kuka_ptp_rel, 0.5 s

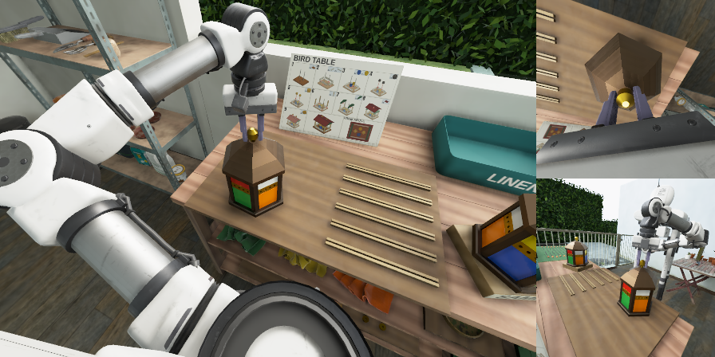R joints -74 107 72 106 69 102 126, 666 131 247, 0 0 -100, -27 96 0, 27. Torso joints 638. Base. Camera 247 14 577, 65 12 -75, 18 -98 0

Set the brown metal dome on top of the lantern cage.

PTP_REL {A1 0.14, A2 0.23, A3 -0.24, A4 -0.36, A5 -0.29, A6 0.25, A7 0.06}
GRIP(43.1)
